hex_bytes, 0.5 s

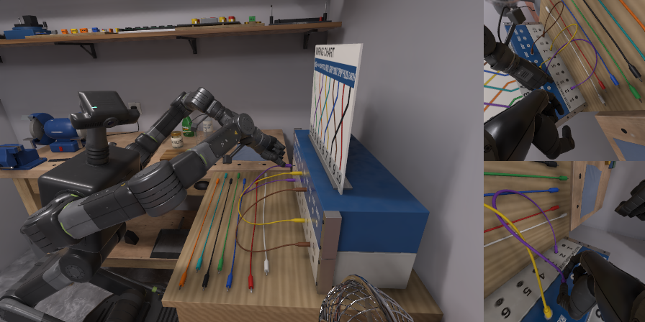R 132 368 767, 79 57 -24, 6 31 95, 1, tips 17 35 106, 20 57 109, 6 46 62, -10 43 55, -22 42 51. L 8 318 945, 61 56 56, -48 -30 82, 12, tips 17 -28 107, 18 -66 108, 7 -43 74, -10 -40 66, -21 -39 60. Base. Camera 513, -2 41 91, 100 4 0

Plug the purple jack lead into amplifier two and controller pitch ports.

7F780C81E800800800FFF7FA7B382D7EE83382E800800800800800800800800800800800800800800800DE5800800800800800800800800800800800800800800800800800800
